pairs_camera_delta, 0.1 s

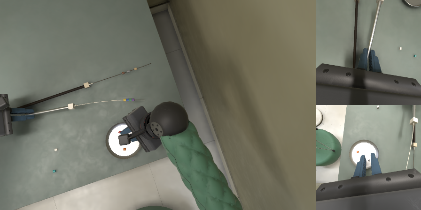R -87 86 816, -54 24 81, -55 -82 -13, 14. L -386 28 851, 48 -1 88, 17 98 -8, 7. Camera 1677, 1 -8 -100

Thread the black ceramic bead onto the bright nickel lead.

R: position x=+0 y=-3 z=+32 rotation rx=+5.9 ry=+11.0 rz=-7.4 | L: position x=+0 y=+0 z=+0 rotation rx=+0.0 ry=+0.1 rz=+0.0 grip=-7
